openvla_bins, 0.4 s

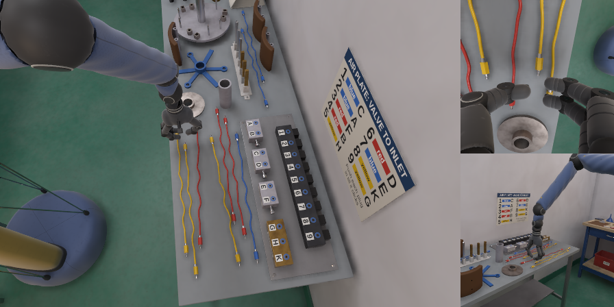R -188 -77 1168, 1 46 89, -99 15 -6, 19, tips 0 -22 158, 15 20 160, -15 20 160. Base. Camera 1041, -1 -47 -88

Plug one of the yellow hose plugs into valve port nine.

132 161 128 129 129 130 33 128 128 128 128 128 128 128 128 128 128 128 128
